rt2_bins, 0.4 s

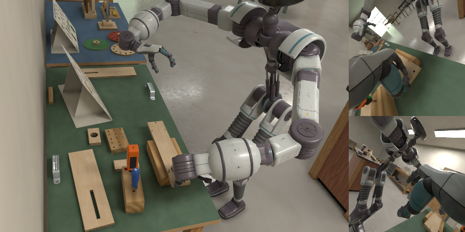R 454 -329 1035, -39 51 -77, -44 63 64, 96, tips 21 0 153, 29 117 155, 6 117 154. L 733 299 882, 8 -14 -99, 61 79 -7, 0, tips 24 -45 133, 28 -68 135, 9 -55 81. Base. Camera 1322 1001 1888, -48 -64 -60, -85 51 13

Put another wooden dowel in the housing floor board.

0 128 128 128 128 128 128 47 128 128 128 128 128 128 128 128 128 128 128 131 128 128 128 255 128 127 128 128 128 128 128 128 127 128 128 128
